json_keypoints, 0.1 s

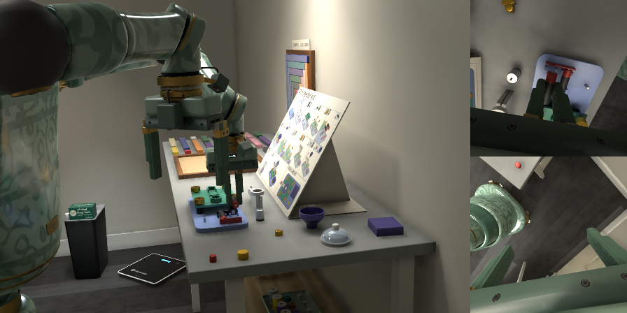R 445 -173 216, 0 0 -100, 89 -46 0, 110. L 506 171 61, 1 0 -100, -99 -17 -1, 13. Base. Camera 533 -935 414, -2 97 -22, 100 0 -5
{"right": {"points": [444.8, -172.3, 336.1, 386.7, -143.2, 216.1, 502.4, -202.4, 216.1]}, "left": {"points": [505.1, 170.8, 181.3, 490.2, 168.1, 61.1, 522.3, 173.5, 61.4]}, "base": [0.0, 0.0, 0.000]}

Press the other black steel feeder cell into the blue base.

{"right": {"points": [444.6, -172.2, 336.2, 386.6, -143.2, 216.2, 502.3, -202.4, 216.2]}, "left": {"points": [505.3, 170.5, 181.3, 496.5, 169.0, 61.2, 516.2, 172.4, 61.4]}}
